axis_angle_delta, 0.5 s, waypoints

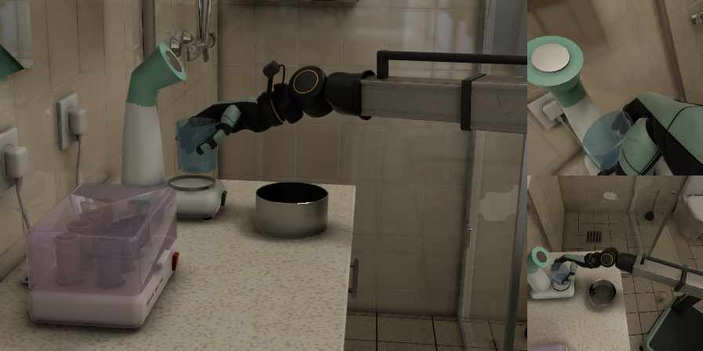R 452 -767 127, 84 -12 -53, -14 -99 1, 62, tips 15 6 124, 21 82 126, 4 84 125, -13 86 122. Camera 1285 500 505, -59 -76 -28, -79 61 1

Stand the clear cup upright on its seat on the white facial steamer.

position: 0.3 -0.2 -0.3; rotation: -0.04 -0.97 -0.24 2.8; gripper: 4.7; thumb: 0.0 1.5 -0.1; index: 0.0 -0.8 0.0; middle: 0.0 -0.6 -0.1; ring: 0.1 -0.1 0.0
